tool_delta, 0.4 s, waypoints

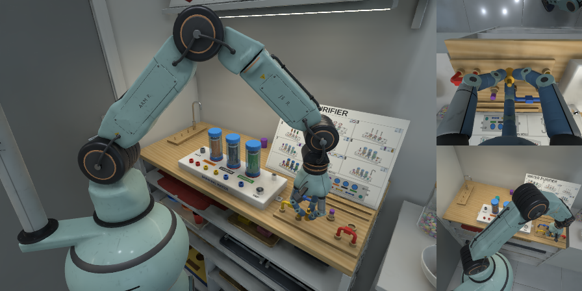R 231 512 515, 2 100 0, -32 1 95, 13, tips 0 -14 146, 13 7 146, -13 8 146. Base. Camera 591, -3 48 88, 100 5 0

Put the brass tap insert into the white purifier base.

R550589478500500500487t500508496i490494495m510494495 B500500500
